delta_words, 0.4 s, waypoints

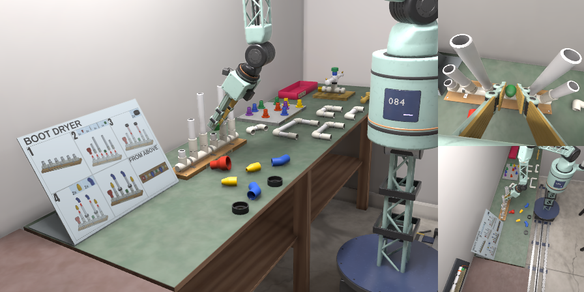R -39 508 1667, -50 80 32, 55 1 84, 30. Base. Camera 650, -2 34 94, 100 6 0

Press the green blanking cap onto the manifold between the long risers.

R left 11 down 9 away 2 tipright 1 close 30 B500500500
